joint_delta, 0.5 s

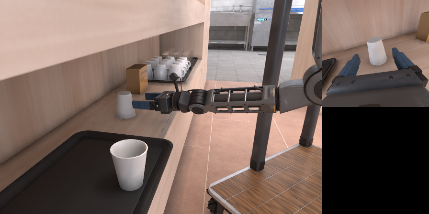R joints 43 -12 15 91 -35 6 -142, 573 -448 72, 58 -81 -11, -81 -58 -1, 94. Torso joints 167. Camera 959 324 370, -49 -80 -35, -85 52 -1

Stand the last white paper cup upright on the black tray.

R569580459394532557441497
